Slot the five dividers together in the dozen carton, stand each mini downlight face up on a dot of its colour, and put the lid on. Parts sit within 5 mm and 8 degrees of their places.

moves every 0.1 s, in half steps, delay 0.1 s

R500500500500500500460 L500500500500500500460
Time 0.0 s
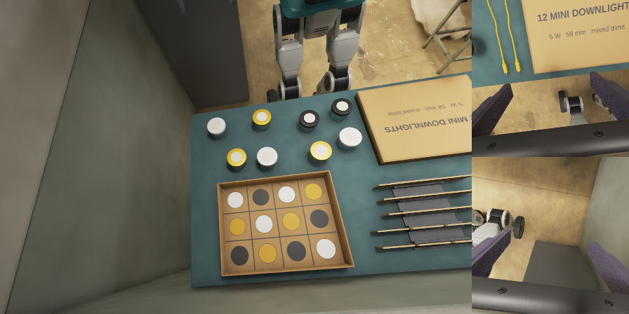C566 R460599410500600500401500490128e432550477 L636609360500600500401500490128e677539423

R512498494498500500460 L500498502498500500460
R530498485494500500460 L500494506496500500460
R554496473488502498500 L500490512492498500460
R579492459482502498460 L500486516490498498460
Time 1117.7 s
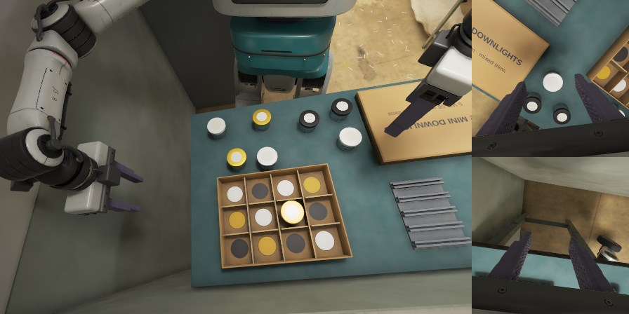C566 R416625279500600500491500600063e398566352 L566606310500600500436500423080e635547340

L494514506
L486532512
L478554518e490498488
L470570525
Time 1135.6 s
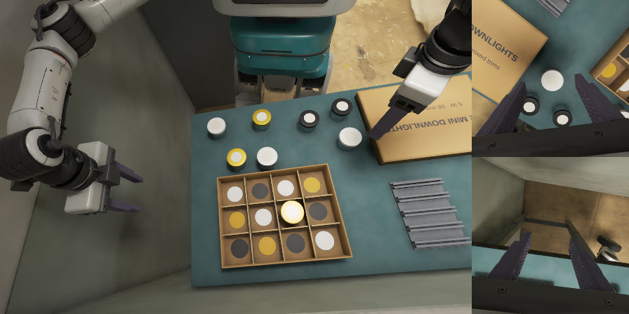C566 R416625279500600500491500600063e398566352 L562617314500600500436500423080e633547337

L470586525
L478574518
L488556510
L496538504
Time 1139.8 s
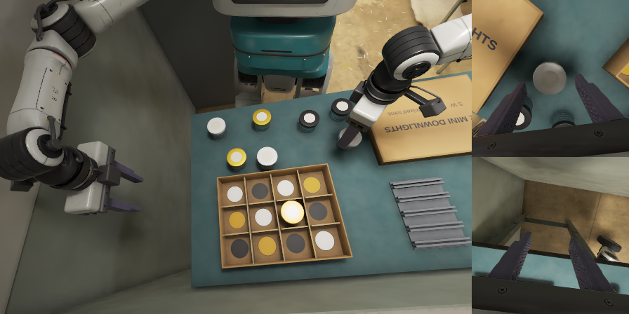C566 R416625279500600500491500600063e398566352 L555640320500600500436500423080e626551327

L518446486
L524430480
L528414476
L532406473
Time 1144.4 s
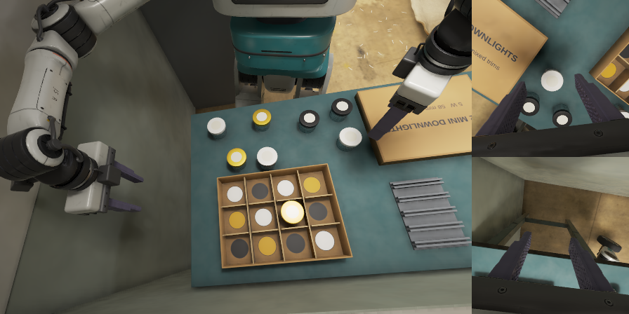C566 R416625279500600500491500600063e398566352 L562617314500600500436500423080e633547337

L472586524
L478574518
L486556510
L494538504
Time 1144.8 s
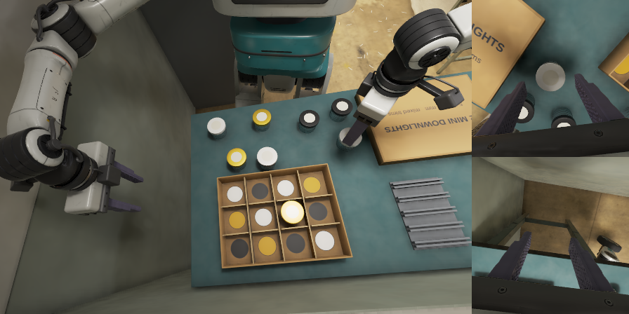C566 R416625279500600500491500600063e398566351 L556635319501600500436500423080e628550329

L498520502
L500506500
hold
hold
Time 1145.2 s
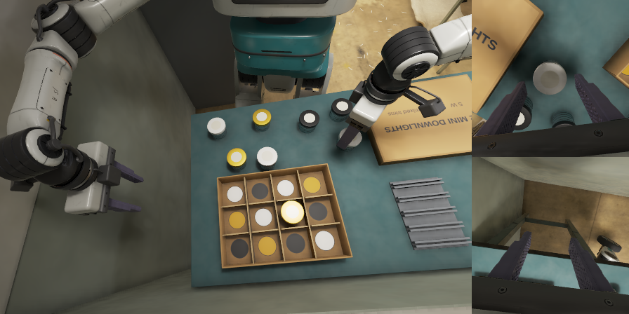C566 R416625279500600500491500600063e398566351 L555641320500600500436500423080e626552327

hold
L506484496
L512466490
L518446486e518482528
L522430482
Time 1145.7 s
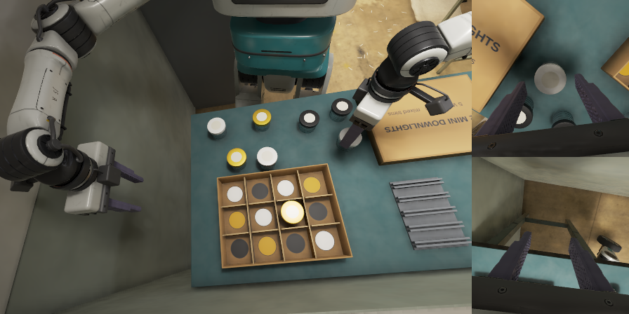C566 R416625279500600500491500600063e398566351 L556637319500600500436500423080e628551329

L528416476
L532408473
L530412475
L526424480
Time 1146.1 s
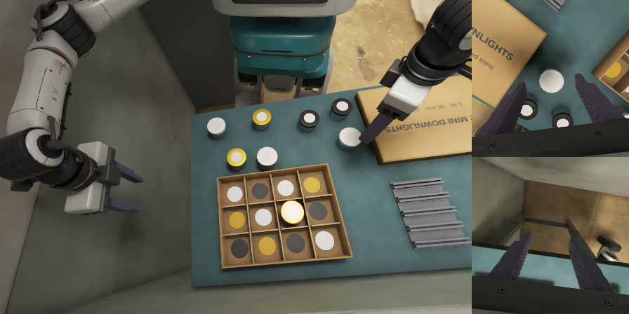C566 R416625279500600500491500600063e398566352 L562619314499600500436499423080e634548337

L520444484
L512464490e498486506
L506482496
L502494498
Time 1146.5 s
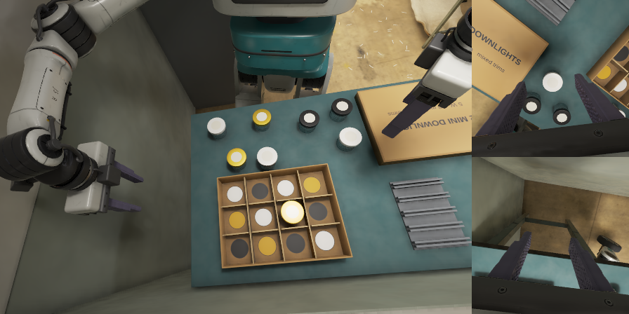C566 R416625279500600500491500600063e398566352 L566607310499600500436500423080e635546340

hold
hold
L494516504
L486534510
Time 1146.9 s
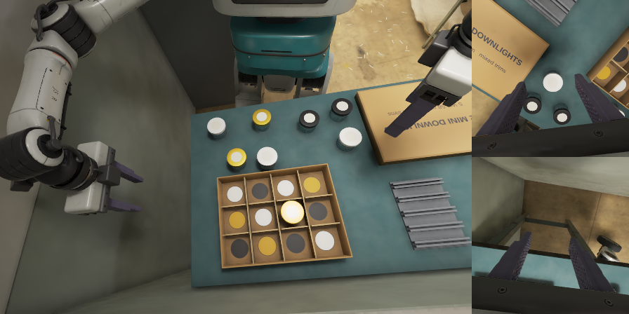C566 R416625279500600500491500600063e398566352 L566606310500600500436500423080e635546340

L478554518
L470570527
L464584529
L464592529e475504464
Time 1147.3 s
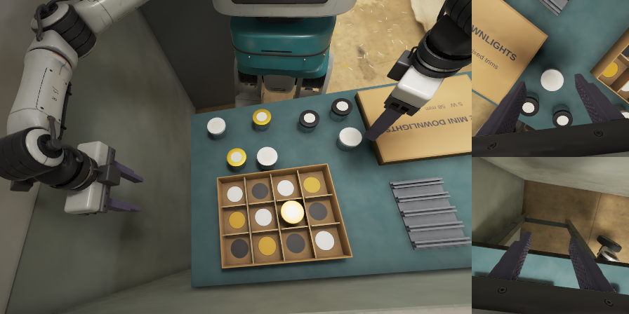C566 R416625279500600500491500600063e398566352 L561619315500600500436500423080e633547337

L472586524e473504466
L480574518
L488556510
L494538504
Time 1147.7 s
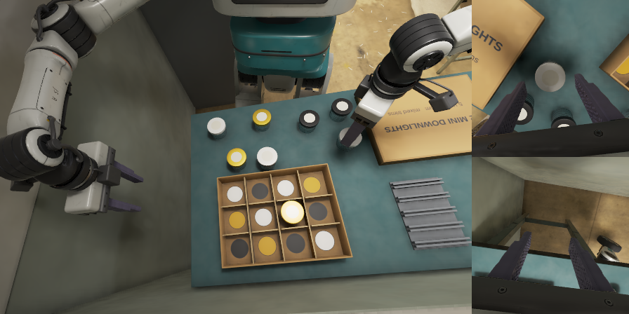C566 R416625279500600500491500600063e398566351 L555637319501600500436500423080e627549329

L498520502
L498506500500500500500
hold
hold
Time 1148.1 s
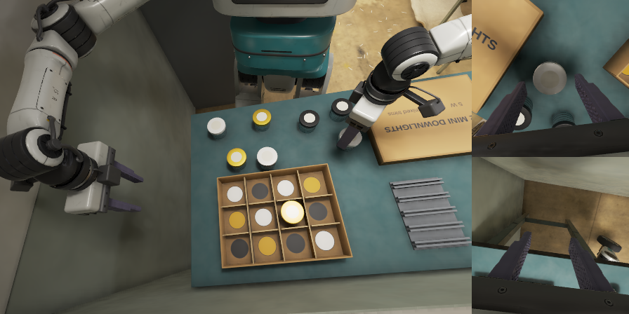C566 R416625279500600500491500600063e398566351 L555641320500600500436500423080e626551327

L506484496
L512466490
L518446486
L524430482
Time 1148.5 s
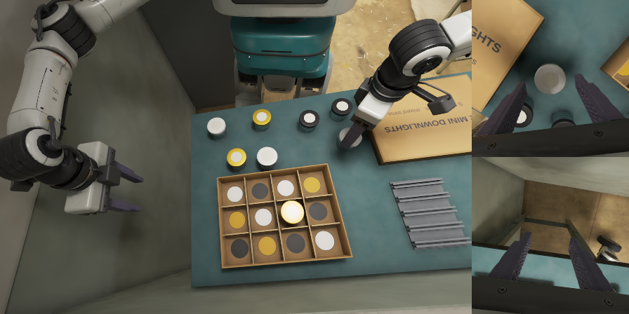C566 R416625279500600500491500600063e398566351 L556636318500600500436500423080e628550329

L528414476
L532406473e521482536
L530412475
L526426480
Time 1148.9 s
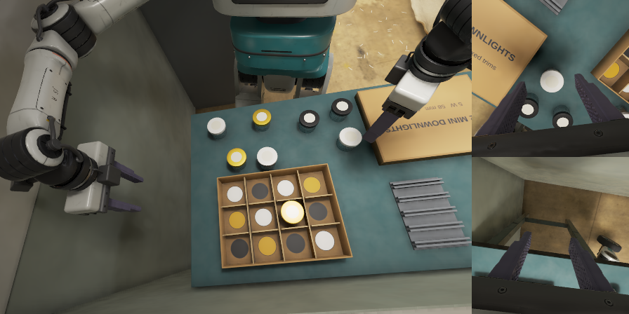C566 R416625279500600500491500600063e398566352 L563617313500600500436500423080e633548337

L520446484
L512464488
L506482494
L502494498
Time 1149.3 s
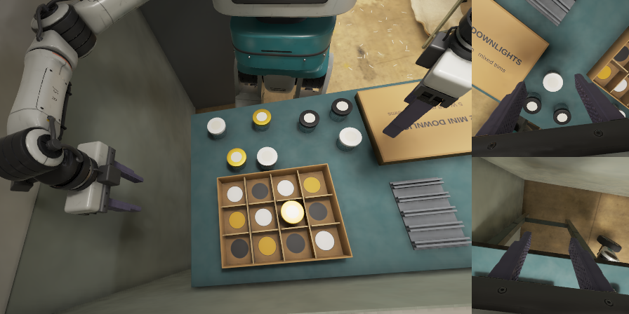C566 R416625279500600500491500600063e398566352 L566606310500600500436500423080e635546340

hold
hold
L494516506
L486534512
L478554518
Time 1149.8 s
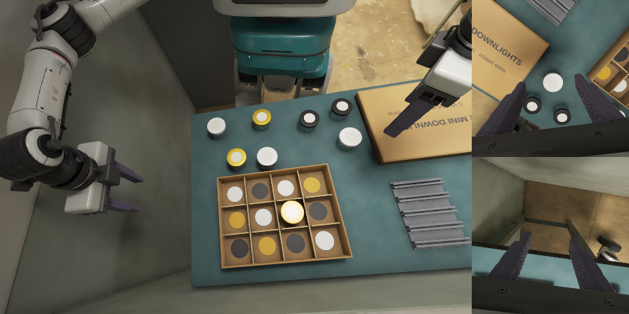C566 R416625279500600500491500600063e398566352 L566607311500600500436500423080e635546340

L470570525e488498482
L466584529
L464590529
L470586525
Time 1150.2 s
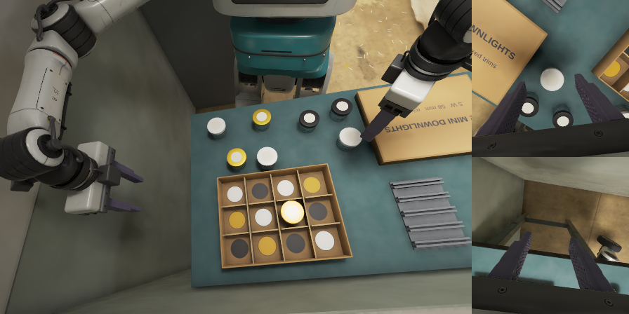C566 R416625279500600500491500600063e398566351 L560622316501600500436501423080e632546335

L480574518
L488556510
L494538506
L498520502
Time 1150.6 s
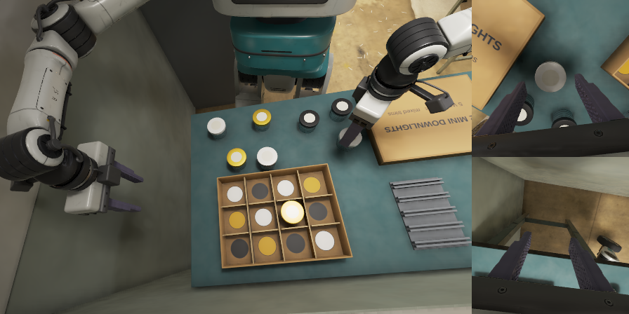C566 R416625279500600500491500600063e398566351 L555638320501600500436501423080e626550328

L500506500
hold
hold
hold
L504486496
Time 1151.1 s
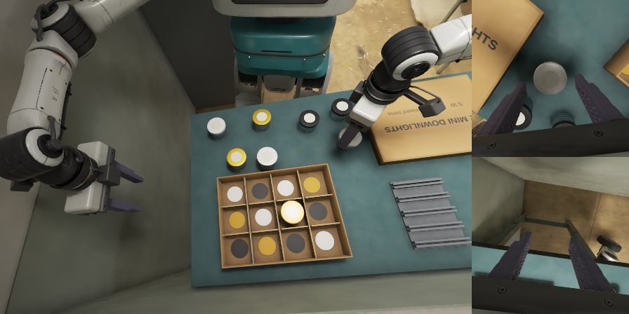C566 R416625279500600500491500600063e398566351 L555641320500600500436500423080e626551327

L510468490e514488518
L518446484e523482530
L524430482
L530414477500500500500
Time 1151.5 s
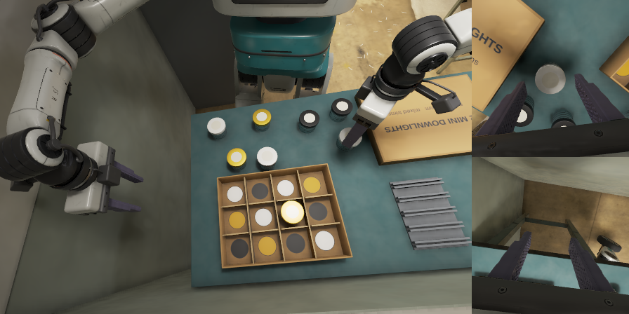C566 R416625279500600500491500600063e398566351 L557634318500600500436500423080e629549331

L532406473
L530412475
L526424480
L520444484e502484512
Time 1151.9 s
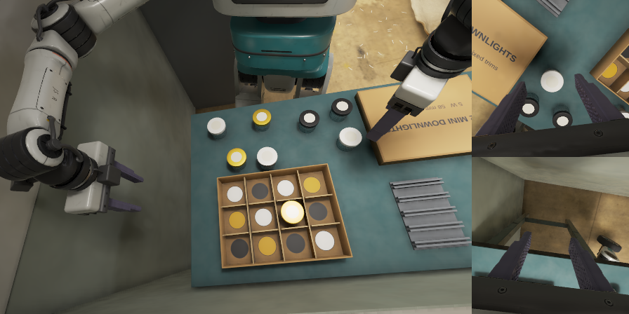C566 R416625279500600500491500600063e398566352 L563615313499600500436499423080e634548339

L512464490
L506484494
L502496498
L500500500
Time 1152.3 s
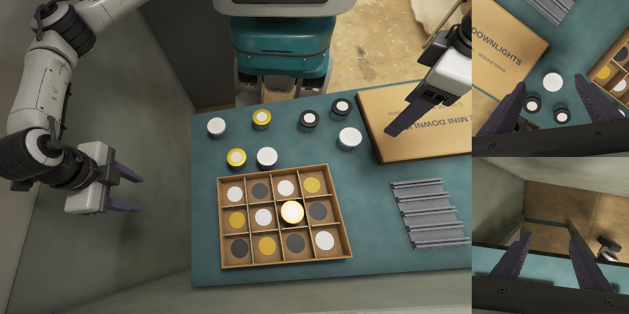C566 R416625279500600500491500600063e398566352 L566606310500600500436500423080e635546341

hold
L498502500
L494516504
L488532512
